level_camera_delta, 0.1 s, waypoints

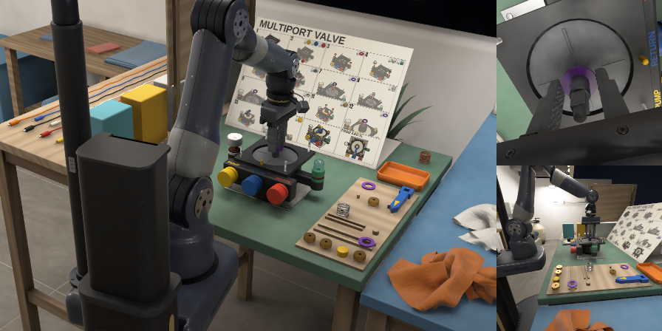R 105 745 1492, 0 100 0, -55 0 -84, 37. Base. Camera 870, 2 48 88, 100 -4 0

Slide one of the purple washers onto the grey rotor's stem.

R499519500500499499497 B500500500
